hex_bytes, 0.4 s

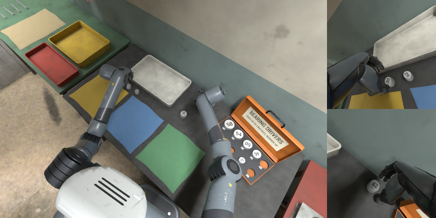R 290 913 561, 1 100 -1, 60 0 80, 49, tips 17 14 123, 27 80 125, 6 80 124, -13 40 66. L -215 910 691, 0 100 1, -36 1 -93, 48, tips 17 -14 124, 26 -79 125, 6 -79 125, -13 -40 67. Base. Camera 977, 0 88 48, 100 0 0

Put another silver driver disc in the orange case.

84684897A7FF8087D47CE8008008008008008008008008008008008008008008008008008007FB800800800800800800800800800800800800800800800
